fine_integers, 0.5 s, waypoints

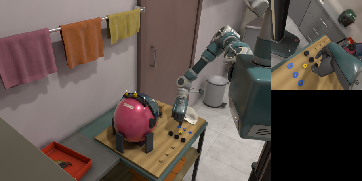R 235 -369 867, 0 1 -100, 14 99 1, 14, tips 15 27 124, 15 68 125, 7 43 73, -10 40 66, -22 39 59. Base. Camera 330 646 1639, 14 -86 -50, -99 -16 0
23454,-36889,86746,2126,31312,131,1377,1491,2666,12390,1505,6760,12529,663,4325,7348,-1018,4027,6597,-2166,3931,5936,0,0,0

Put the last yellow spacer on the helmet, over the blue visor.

22604,-38045,83529,2663,31172,47,1362,1502,2647,12393,1489,6732,12521,655,4311,7288,-1019,4025,6604,-2156,3937,5871,7,0,0
